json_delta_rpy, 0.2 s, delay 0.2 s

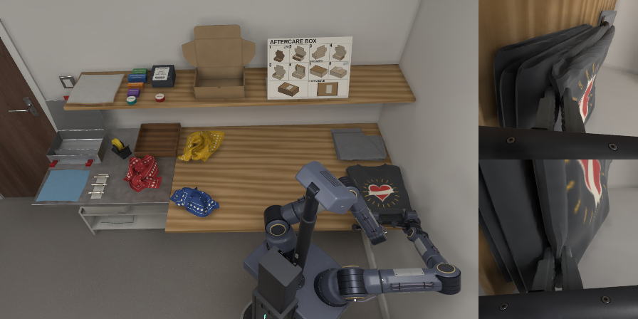R 658 -165 876, 72 52 -46, 33 33 88, 7. L 528 -35 876, 72 51 -46, 33 33 88, 7. Base. Camera -611 -313 2449, 44 49 -75, 72 -70 -3

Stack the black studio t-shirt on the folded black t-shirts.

{"right": {"position": {"x": -3.0, "y": -3.1, "z": 0.6}, "rotation": {"roll": -0.4, "pitch": 0.2, "yaw": 0.0}, "grip": 0.04}, "left": {"position": {"x": -3.1, "y": -2.8, "z": 0.9}, "rotation": {"roll": 0.1, "pitch": 0.5, "yaw": 0.0}}}
